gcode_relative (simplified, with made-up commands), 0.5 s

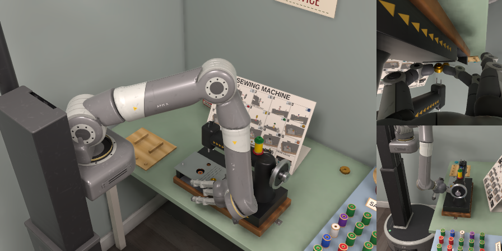R 430 -203 97, 49 66 -57, -81 59 -1, 17, tips 0 -23 158, 30 103 173, 0 18 160, -30 100 174. Base. Camera -517 -943 1321, 57 54 -62, 67 -74 -2

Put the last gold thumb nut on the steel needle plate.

G91 G1 X-1.0 Y-1.7 Z0.3 A12.5 B-8.4 C-0.3 S2.3
